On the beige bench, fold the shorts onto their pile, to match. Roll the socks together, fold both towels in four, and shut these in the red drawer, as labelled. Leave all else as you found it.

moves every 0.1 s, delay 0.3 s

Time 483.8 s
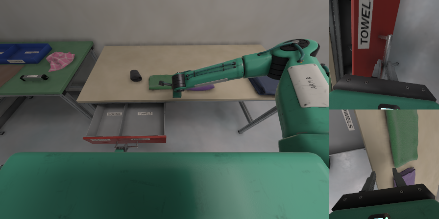C558 R517642378500587550500450587049e598554331 L433694300500564576500576436016e354612247 E500557

L499499492
L499499492
L499499493
L499499493
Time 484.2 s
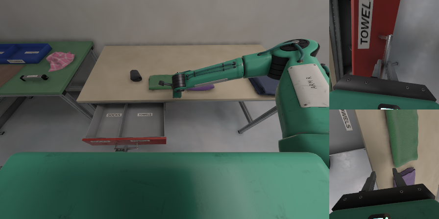C558 R517642378500587550500450587049e598554331 L433694297500564576500576436016e354612246 E500557

L499499493
L499499492
L499499492
L500499492
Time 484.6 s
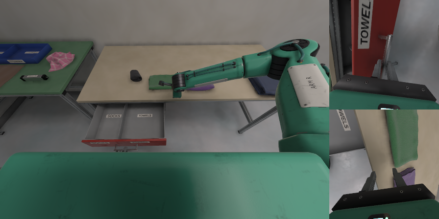C558 R517642378500587550500450587049e598554332 L433694295500564577500577436016e354612245 E500557

L500499492
L500499493
L500499493
L500500493
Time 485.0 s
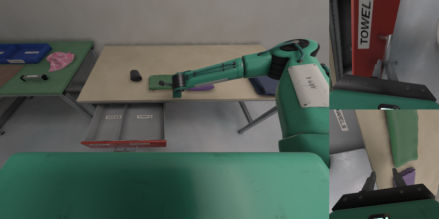C558 R517642378500587550500450587049e598554332 L433694292500564576500576436016e354612244 E500557

L500500492
L500500492
L500500492
L500500493
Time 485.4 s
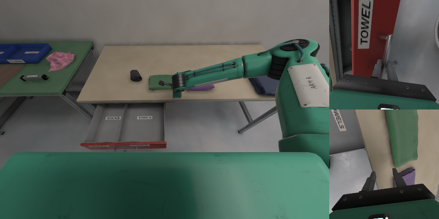C558 R517642378500587550500450587049e598554332 L433694290500564576500576436016e354612243 E500557

L500500493
L500500493
L500500492
L500500492
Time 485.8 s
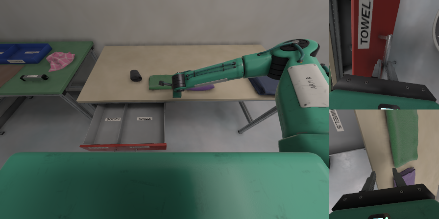C558 R517642378500587550500450587049e598554332 L433694287500564577500577436016e354612242 E500557

L500500492
L500500493
L500500493
L500500493499499500500
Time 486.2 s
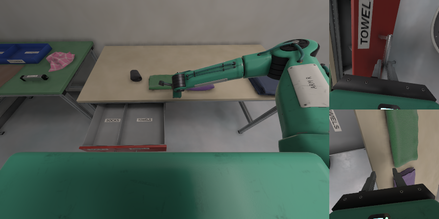C558 R517642378500587550500450587049e598554332 L433694285500564577500577436016e354612241 E500557

L500500492
L500500492
L500500492
L500500493
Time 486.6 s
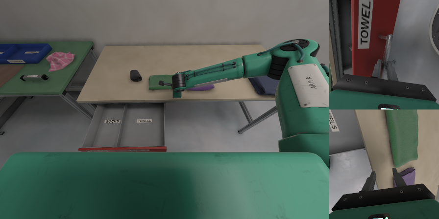C558 R517642378500587550500450587049e598554332 L433694283500564576500576436016e354612240 E500557

hold
hold
hold
L500500499500499500520
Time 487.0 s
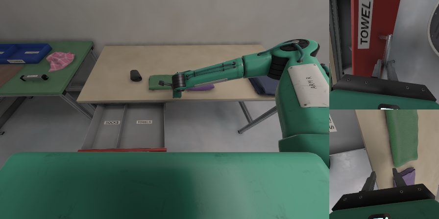C558 R517642378500587550500450587049e598554332 L433694280500565576500576435016e354612239 E500557

hold
hold
hold
hold
